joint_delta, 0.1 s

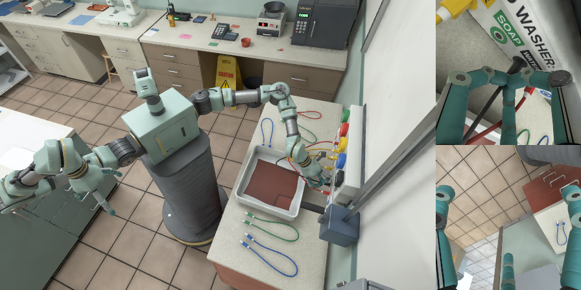R joints 165 69 -109 122 -108 160 117, 216 -347 440, 0 0 -100, 57 82 1, 142, tips 0 -82 147, 71 41 147, -71 41 147. L joints 97 55 -120 93 58 -58 -81, 644 430 106, 65 25 -72, 68 22 70, 1, tips 0 7 130, 8 -4 135, -9 -4 135. Torso joints 433. Base. Camera 768 -232 1132, -50 35 -79, 65 76 -8

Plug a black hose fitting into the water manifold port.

R495498503499502496504500 L497499502492491502503499t500498498i484509487m517509488 B500500500
